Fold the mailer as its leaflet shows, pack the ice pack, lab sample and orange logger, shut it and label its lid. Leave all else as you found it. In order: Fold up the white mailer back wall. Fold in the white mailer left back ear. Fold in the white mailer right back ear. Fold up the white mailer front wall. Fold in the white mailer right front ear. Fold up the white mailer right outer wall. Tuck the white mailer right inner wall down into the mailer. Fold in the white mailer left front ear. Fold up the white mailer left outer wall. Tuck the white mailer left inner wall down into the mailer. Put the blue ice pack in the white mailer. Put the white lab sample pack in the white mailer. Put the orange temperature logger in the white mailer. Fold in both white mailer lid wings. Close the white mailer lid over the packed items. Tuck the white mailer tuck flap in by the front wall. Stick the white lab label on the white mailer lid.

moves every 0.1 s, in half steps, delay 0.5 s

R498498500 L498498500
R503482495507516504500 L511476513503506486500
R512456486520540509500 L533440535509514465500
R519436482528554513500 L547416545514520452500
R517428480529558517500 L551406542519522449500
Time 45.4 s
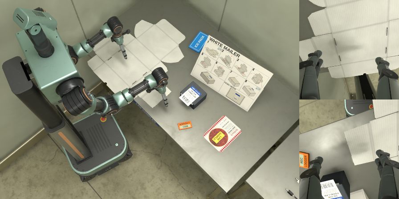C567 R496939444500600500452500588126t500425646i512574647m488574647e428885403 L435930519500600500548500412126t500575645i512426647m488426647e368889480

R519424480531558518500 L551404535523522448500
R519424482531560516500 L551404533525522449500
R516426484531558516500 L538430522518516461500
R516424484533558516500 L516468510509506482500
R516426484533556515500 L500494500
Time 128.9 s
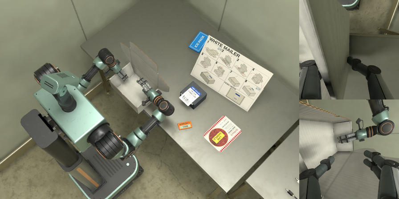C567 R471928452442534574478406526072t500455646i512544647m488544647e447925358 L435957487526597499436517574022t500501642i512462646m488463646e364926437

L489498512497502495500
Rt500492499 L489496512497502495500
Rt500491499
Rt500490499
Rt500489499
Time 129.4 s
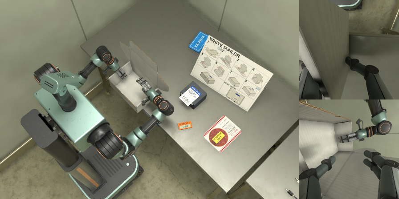C567 R470928453441533574479406525069t500458645i512544647m488544647e447925358 L433957489529596496437522574017t500498642i512464646m488465646e359925443

Rt500488499
Rt500487498
Rt500487498
Rt500487498
Rt500487498
Rt500487498 Lt500487493
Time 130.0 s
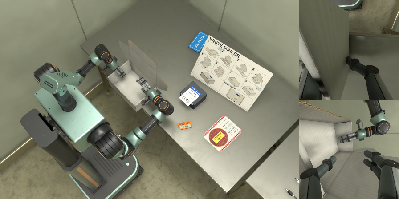C567 R470928454441532574479405524069t500458646i512544647m488544647e447925358 L432956491530595495437524574016t500499642i512465646m488466646e356925446

Rt500487498 Lt500491495i500513497m500514497
Rt500487498 L500500500t500494497i500510498m500511498
Rt500487498 L502500499t500496498i500508498m500509498
Rt500487498 L505502497t500497499i500507499m500508499
Rt500487498 L505502495t500497499i500505499m500507499
L505502495t500497499i500504499m500505499
Rt500487498 L508502494t500497499
L508502492i500503500m500504499
L511502490t500497499i500502500m500503499
L511502490
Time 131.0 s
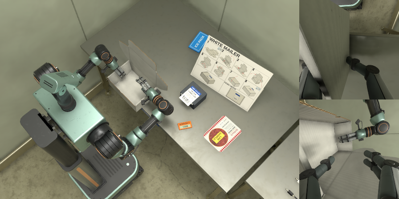C567 R469928454441532574479405524071t500455645i512544647m488544647e447925358 L432957491530595495437524574017t500500643i512466646m488467646e356925446

L511502490i500501500
Rt500490499 L511504490m500501500
hold
Rt500491499 L508504492i500502500
Rt500492499
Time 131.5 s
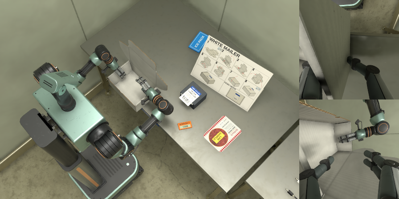C567 R469928454441533574479405525073t500453645i512544647m488544647e447925358 L433957490531595495438525574018t500502644i512467646m488468646e357925445

Rt500493499 Li500501500
Rt500493499
Rt500494499
hold
Rt500494499
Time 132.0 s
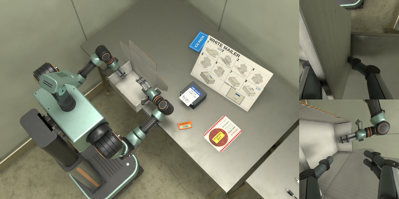C567 R470928453441533574478406525075t500452645i512544647m488544647e447925358 L434957490531595495438525574019t500503644i512467646m488468646e358925444

Rt500494499
Rt500494499
Rt500494499 Lt500497499m500501500
Rt500495499 Lt500499500m500501500
Lt500501500i500499500m500499500
L508504492501500502500
L510504492503500505500i500501500
L510502494505500505500i500501500
L510502494505500505500t500496499m500501500
L510502494505498505500t500495498
L512502495505498505500t500494498i500502500
L512502495505500503500t500493497
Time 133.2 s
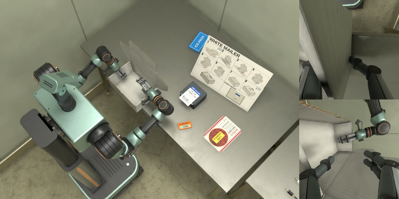C567 R470928453441533574478406525072t500455645i512544647m488544647e447925358 L434957489530595495438523575024t500507645i512466646m488467646e359925443

Rt500493500 L512502495503500503500t500492497
Lt500491497
Lt500490496
Lt500489496
Rt500494499 Lt500489496i500502500
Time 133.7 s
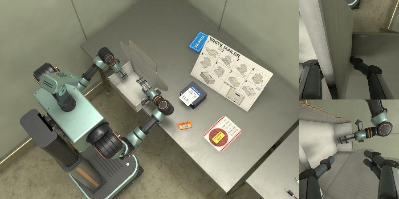C567 R470928453441533574478406525072t500455645i512544647m488544647e447925358 L435958489525597500436517575025t500509646i512467646m488467646e364926439

Lt500497499i500500501m500504501
L508504492t500499500
Rt500494499 L510506492497502497500t500500499i500499500m500500501
Lt500490496i500506499m500503499
L505506497497500497500t500479490i500513497m500510497
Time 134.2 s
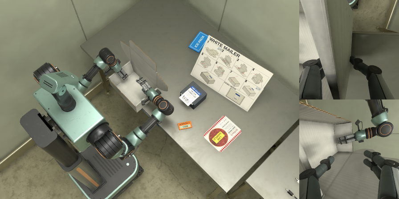C567 R470928453441534574478406525073t500454646i512544647m488544647e447925358 L435958489524597502435515575024t500508646i512467646m488467646e366926437

L505506495497500497500t500472484i500519495m500517495
Lt500473485
L508504492t500475486i500514497
Lm500511498
Rt500494499
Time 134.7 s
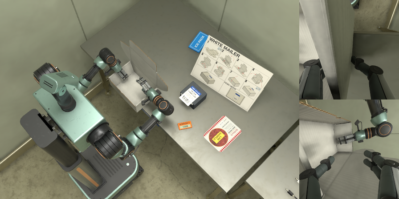C567 R470928453441533574478406525072t500455646i512544647m488544647e447925358 L436958489525597500436516575025t500511646i512469646m488470647e365926438

hold
hold
hold
hold
Rt500495499
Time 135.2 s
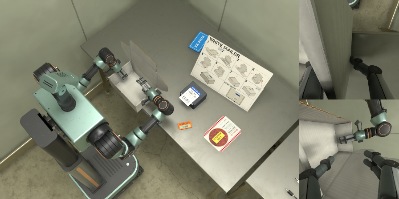C567 R470928453442534574478406526072t500454646i512544647m488544647e447925358 L436959489526597500436517575016t500507645i512474645m488474645e364926439

hold
Lt500483491i500508498m500508498
Rt500494499 L506500493498502500500t500495498i500502500m500502500
L505498495t500501500i500499500m500499500
L505498495500502500500t500502500i500498500m500498500
L506496493501500502500t500502499i500496500m500496500
L506494493503500503500t500502499i500496500m500495500
L505492495503500503500t500501499i500499500m500499500
Rt500493499 L505490495505498503500i500502500m500502500
L508490494505498503500t500498499i500505500m500505500
L506492491505498505500i500506500m500506500
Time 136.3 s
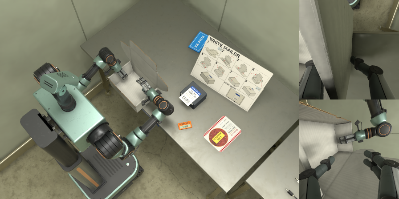C567 R470928453441534574478406526071t500456645i512544647m488544647e447925358 L436958489526597499437518576021t500511646i512473645m488473646e364926439

Rt500493499 L506492493505500505500t500496499i500506500m500506500
Rt500493499 L505496495t500494498
Lt500492497
L503498497t500491497
Lt500491497
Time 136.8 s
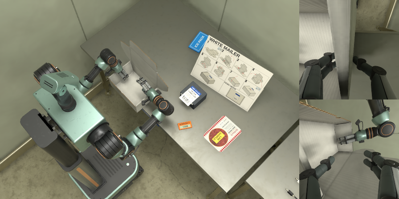C567 R470928453441534574478406526071t500455645i512544647m488544647e447925358 L437957487523597503436513576027t500517646i512472645m488472646e369926435

Lt500490497
Lt500489496
Rt500494500 Lt500489496
Lt500488496
hold
Lt500488495
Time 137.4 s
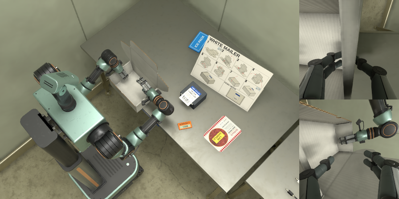C567 R470928453442534574478406526072t500454645i512544647m488544647e447925358 L437956487521598505435510576022t500517646i512478645m488478645e371926432

Lt500487495
hold
Rt500495499 Lt500487495
Rt500496499 Lt500487494
Lt500486494
hold
Lt500486494
hold
hold
Rt500495500 Lt500486494
Lt500485494
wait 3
Rt500496499
hold
hold
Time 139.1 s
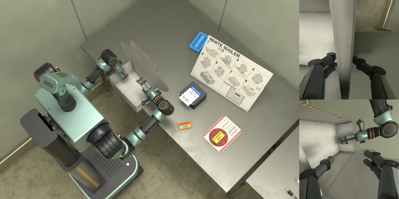C567 R470928453442534574478406526073t500454646i512544647m488544647e447925358 L437956487521598506435509576019t500514645i512478645m488478645e371926432

hold
Rt500496500
hold
Lt500485494i500501500
hold
Lt500485493
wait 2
Li500501499
hold
Rt500496499
hold
Lt500494498i500497501m500503501
L508498494t500499500
L507500496t500501500m500503501
L504500499497500497500i500498501m500504500
L502498500m500502500
L500498500495502495500t500487495i500506499m500507498
L500496500493502494500t500478490i500514496m500514495
Rt500494500 L500496502493502494500t500472486i500518494m500518492
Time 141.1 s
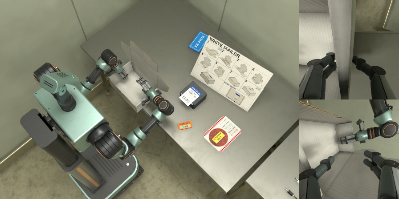C567 R470928453442534574478406526071t500455645i512544647m488544647e447925358 L437956487521598505435509576021t500516646i512476646m488480646e371926432

L500498500493502494500t500475487m500518492
L500498500492502492500t500476488i500512496m500518493
L500498498492502492500i500510497
L500496498492502492500
L500496498493502494500i500506498
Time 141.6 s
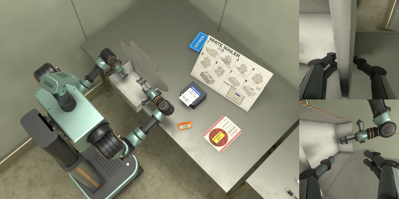C567 R470928453442534574478406526071t500456645i512544647m488544647e447925358 L437956487524597502436514576018t500516646i512480645m488482647e369926436

L502498499493502494500m500512495
hold
Lt500481490i500506498
Rt500496499 L503496495499500498500
hold
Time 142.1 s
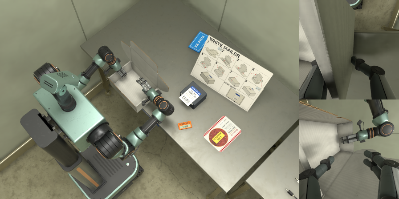C567 R470928453442534574478406526072t500454646i512544647m488544647e447925358 L436956488529595495439523576006t500511644i512487643m488488645e363926442

hold
L502502499498500501500t500484492i500504499m500511496
L502504500t500488495i500501500m500507497
L500508502498500501500t500491496i500498500m500505498
L498510501498500500500t500494498i500497501m500503499
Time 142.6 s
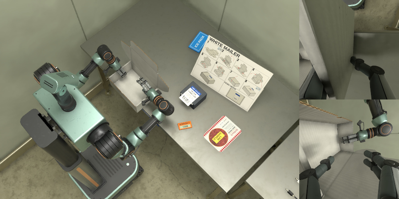C567 R470928453442534574478406526072t500455646i512544647m488544647e447925358 L436956488531595492440526575006t500510644i512487644m488488645e361925444

L498510501497500497500t500496499i500497501m500503499
L498510501493502494500t500496499i500500501m500506498
L498514501t500497500i500501500m500506499
Rt500494500 L498522501496500499500t500498500i500501500m500505499
L498526500t500498500i500501500m500504499
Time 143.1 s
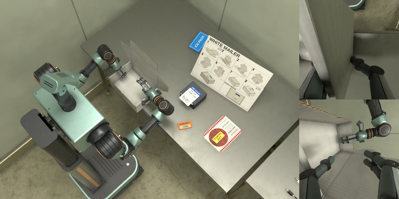C567 R470928453442534574478406526071t500455645i512544647m488544647e447925358 L436957489531595491440527575007t500510644i512485644m488486645e361925445

Rt500493499 L498528501t500496498i500501500m500502499
Rt500493499 L498530501i500501500
Li500501500
Lt500496499m500502500
hold
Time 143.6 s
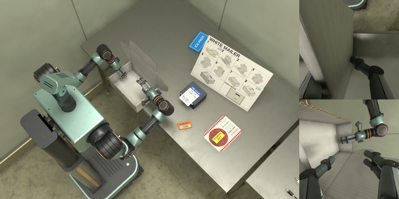C567 R470928453441533574478406525071t500456646i512544647m488544647e447925358 L436958489533594489441530575009t500510645i512482645m488486646e358925447

Rt500492499 L496524501t500494498i500503499m500504499
R498510500 L498518500500502500500t500487494i500509497m500509496
R501502496 L500510498501500502500t500479490i500515495m500515494
R504494493502502507500 L501504496503500503500t500479489i500514495m500516493
R510486486503504505500 L501500496503500503500i500509497
R521476472501506502500 L501496494503500503500m500516493
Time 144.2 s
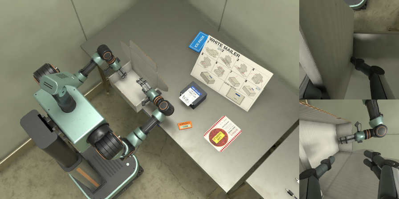C567 R470928453441533574478406524071t500456646i512544647m488544647e447925358 L436959489533594489440530575011t500511644i512479646m488485646e359925446

R530468462502506500500t500502500 L505496497505498503500m500516493
R538466454502506500500t500505501 L517496513
R541472452501506502500t500506501 L532496531
R528484470 L535498540500498500500
L533500539
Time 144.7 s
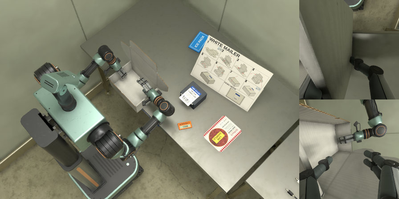C567 R471927452441532575480405525077t500449645i512544647m488544647e448925356 L436959489529595492439525575004t500508643i512486643m488487645e362926444

L532500537
L525498531500498498500t500481489i500510497m500518492
L514496518
R499498498
L500498498
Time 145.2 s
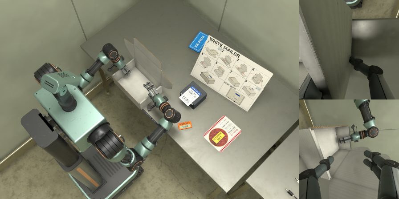C567 R481920441445531578482405525073t500454646i512544647m488544647e459925343 L442958494527596495438521575004t500507643i512485644m488487645e369924446

hold
hold
hold
R500500498
L497496497
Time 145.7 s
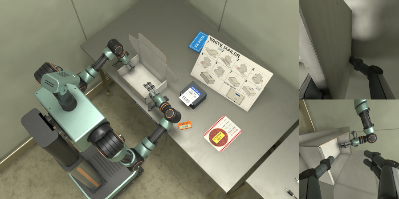C567 R481920442445530578483405525072t500454646i512544647m488544647e459925343 L448958501527596495437522574004t500507643i512486644m488487645e375922451

R500500498
hold
hold
L500504498504500501500t500485493i500507498m500514495
L501508496505498503500t500495498i500503500m500505499
L503506497507498504500t500501500i500499500m500499500
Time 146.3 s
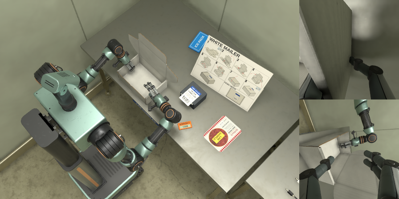C567 R481920441445530578483405525072t500454646i512544647m488544647e459925342 L448958501527596495437521574004t500507643i512486644m488487645e375922451

L503506497505498503500t500502500i500498500m500498500
L503506497503500503500t500503500i500497500m500497500
L500502498502500500500t500504500i500496500m500496500
L500492498t500519501i500487501m500488500
L498480500t500527501i500478502m500480501
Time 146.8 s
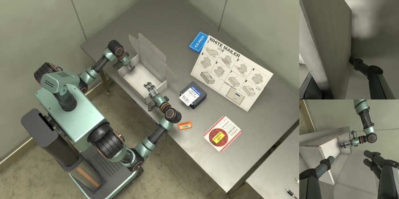C567 R481920441445530578483405525072t500454646i512544647m488544647e459925342 L448959501526597499436518574005t500508644i512485645m488486646e376922450

L498454500497502495500t500529501i500473502m500475501
L498432500493502488500i500482500m500483500
L498420501480504483500i500493500
L495420503464508479500
L495420505455510474500
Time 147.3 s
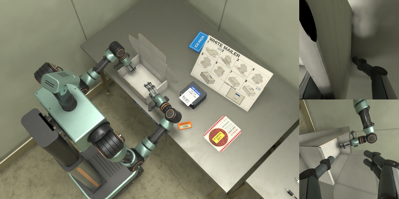C567 R481920442445530578483405525072t500454646i512544647m488544647e459925343 L449959500525597501435516575027t500521645i512476645m488477646e378923447

L495426505451508473500m500499500
L497428503447506472500
L498434501446506470500
L505456495449502465500
L515480489453494464500
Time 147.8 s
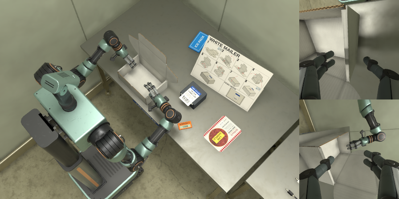C567 R481920441445530578483405525072t500454646i512544647m488544647e459925342 L449940501537591482442538572071t500544645i512456647m488457646e373919460

L527494476455486464500
L537498466463482468500
L530500470475484477500
L514498487488492491500
hold
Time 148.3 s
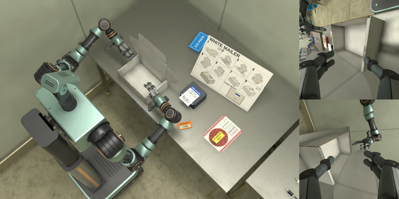C567 R481920442445530578483405525072t500454646i512544647m488544647e459925342 L450924500558559443462581545072t500545645i512456647m488456646e364910477

L500498498
hold
hold
hold
hold
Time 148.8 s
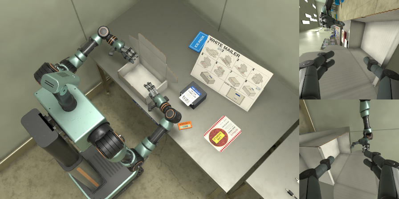C567 R481920441445530578483405525072t500454646i512544647m488544647e459925342 L457923495573531440475595519072t500545645i512456647m488456646e360914472

L504508493500498498500
L509518488
L510518486
L507516489
L504516491
L504516493t500501500
L504520493t500503500
